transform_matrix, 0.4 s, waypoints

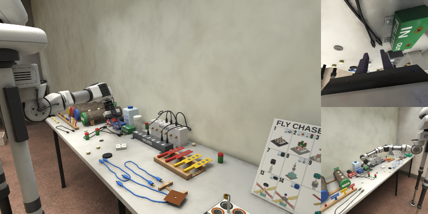R 815 149 66, -13 -53 -84, 97 -25 0, 34. Base. Camera -138 -900 504, 80 56 -22, 57 -82 -4
matrix: 0.210 0.969 -0.133 0.815 0.809 -0.249 -0.533 0.149 -0.549 0.004 -0.836 0.066; gripper: 0.034
base: 0.000 0.000 0.000

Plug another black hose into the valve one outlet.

matrix: 0.210 0.968 -0.136 0.805 0.809 -0.250 -0.533 0.118 -0.550 0.002 -0.835 0.027; gripper: 0.021
